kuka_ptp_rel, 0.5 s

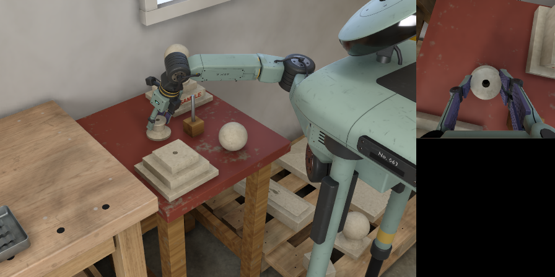R joints 35 97 -81 103 -100 82 52, 793 172 52, 38 12 -92, 29 -96 0, 54. Torso joints 566. Base. Camera -304 741 889, 66 -46 -60, -58 -82 0

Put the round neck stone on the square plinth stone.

PTP_REL {A1 0.25, A2 3.89, A3 4.97, A4 0.91, A5 5.29, A6 3.57, A7 -0.71}
GRIP(37.3)
